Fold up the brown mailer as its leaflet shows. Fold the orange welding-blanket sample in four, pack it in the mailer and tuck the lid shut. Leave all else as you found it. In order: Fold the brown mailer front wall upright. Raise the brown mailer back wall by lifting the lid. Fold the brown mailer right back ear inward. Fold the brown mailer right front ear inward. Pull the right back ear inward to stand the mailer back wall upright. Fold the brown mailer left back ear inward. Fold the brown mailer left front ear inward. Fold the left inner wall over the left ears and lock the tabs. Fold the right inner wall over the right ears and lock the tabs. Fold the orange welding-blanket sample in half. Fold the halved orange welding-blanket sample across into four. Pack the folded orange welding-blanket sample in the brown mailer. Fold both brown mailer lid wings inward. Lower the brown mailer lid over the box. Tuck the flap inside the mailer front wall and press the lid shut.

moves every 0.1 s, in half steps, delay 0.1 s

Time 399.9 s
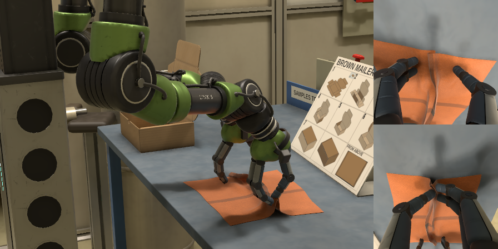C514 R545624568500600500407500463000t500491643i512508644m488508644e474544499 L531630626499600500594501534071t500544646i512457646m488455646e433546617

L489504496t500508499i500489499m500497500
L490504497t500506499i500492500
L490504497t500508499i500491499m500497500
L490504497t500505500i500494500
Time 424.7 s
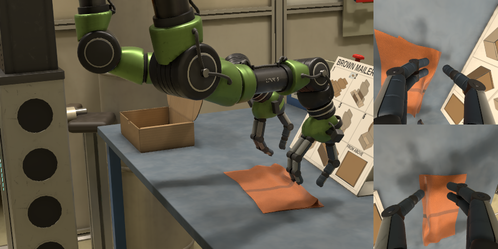C514 R567619581476596489409473467044t500469646i512530647m488530647e500546526 L555617642514599507589484543028t500523645i512478646m488478646e448547618

R466502495507508483500t500497500i500503500m500503500 L438474516496492507500t500504500i500495500m500496500
R464502494507508483500t500498500 L438474518496492507500i500497500
R466504495505508482500t500497500i500503500m500503500 L438474516496492507500t500505500i500496500m500496500
R466506495505508482500t500498500 L438474516496494507500
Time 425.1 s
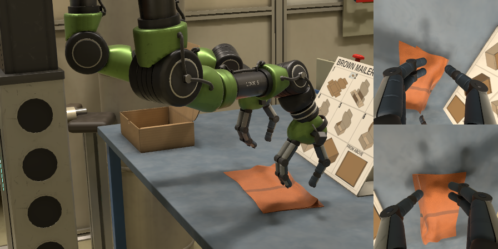C514 R562619581486599494406485471050t500466646i512533647m488533647e492547519 L545612645510599505587489547036t500527645i512473647m488474647e440547617

R468508496507508483500t500497500i500503500m500503500 L438474516496494507500t500504500i500496500m500496500
R472512496506506485500t500498500 L439474519496492507500t500503500
R477520496504504489500t500498500i500503500m500503500 L438476516496492507500t500504500i500496500m500496500
R483530498502504492500i500502500 L438474516496492507500
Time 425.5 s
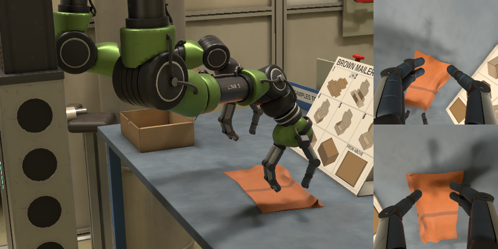C514 R557621580496600498403496475055t500463646i512535647m488535647e486547513 L534608648506600503586494551044t500531645i512470647m488470647e433546614

R489540499503502495500t500498500 L441476516496494507500t500503500i500497500m500496500
R494538499i500501500 L451478514497494505500
R496530498t500499500 L462484511m500498500
R498516499 L478490506501498503500i500499500
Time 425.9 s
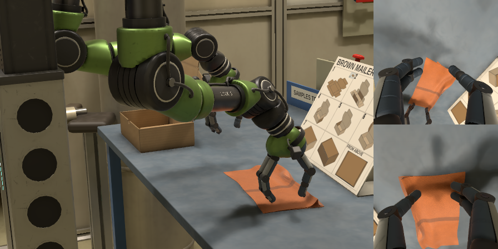C514 R555627580500600500403500476059t500462646i512537647m488537647e485547512 L524604651502600500584498555051t500535645i512467647m488466647e428545611

hold
hold
R498500499
L498500499
